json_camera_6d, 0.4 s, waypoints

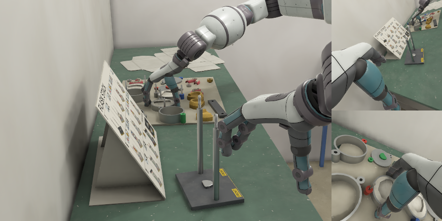R -13 -30 1719, 4 93 36, -94 -8 32, 102, tips 22 -3 154, 30 119 155, 5 119 155. L 168 87 750, 0 83 56, 70 40 -60, 119, tips 22 14 152, 30 -130 154, 6 -130 154. Base. Camera 620, -4 -93 -36
{"right": {"position": [-0.013, -0.030, 1.719], "rotation": [-0.326, 0.355, -0.876, -0.945, -0.083, 0.318], "gripper": 0.102, "thumb": [0.022, -0.003, 0.154], "index": [0.030, 0.119, 0.155], "middle": [0.005, 0.119, 0.155]}, "left": {"position": [0.168, 0.087, 0.750], "rotation": [0.718, -0.392, 0.574, 0.696, 0.402, -0.595], "gripper": 0.119, "thumb": [0.022, 0.014, 0.152], "index": [0.030, -0.130, 0.154], "middle": [0.006, -0.130, 0.154]}, "base": [0.000, 0.000, 0.000]}

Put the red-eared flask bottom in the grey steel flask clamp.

{"right": {"position": [-0.012, -0.031, 1.719], "rotation": [0.142, 0.359, -0.922, -0.989, 0.081, -0.120], "gripper": 0.102, "thumb": [0.022, -0.003, 0.154], "index": [0.030, 0.119, 0.155], "middle": [0.005, 0.119, 0.155]}, "left": {"position": [0.169, 0.087, 0.750], "rotation": [0.718, -0.392, 0.574, 0.696, 0.402, -0.595], "gripper": 0.119, "thumb": [0.022, 0.014, 0.152], "index": [0.030, -0.130, 0.154], "middle": [0.006, -0.130, 0.154]}, "base": [0.000, 0.000, 0.000]}
